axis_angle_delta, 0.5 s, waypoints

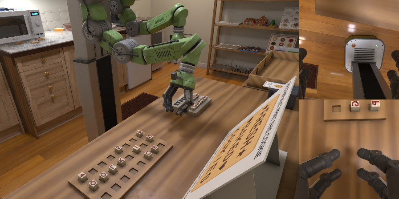R 526 -312 75, -8 -46 -89, -99 16 0, 26, tips 18 -21 146, 18 21 147, -18 21 146, -18 -21 147. L 343 181 127, 0 0 -100, 0 -100 0, 126, tips 18 74 147, 18 -74 147, -18 -74 147, -18 74 147. Base. Camera 773 -978 486, -42 78 -46, 89 46 -2

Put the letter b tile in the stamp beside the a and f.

right position: 0.0 -17.5 -0.8; rotation: -0.91 -0.38 -0.13 0.4; gripper: 2.6; thumb: 0.0 0.0 0.0; index: 0.0 0.0 0.0; middle: 0.0 -0.1 0.0; ring: 0.0 0.0 0.0
left position: 0.0 0.0 0.0; rotation: 0.81 -0.58 -0.06 0.1
base: 0.0 0.0 0.0
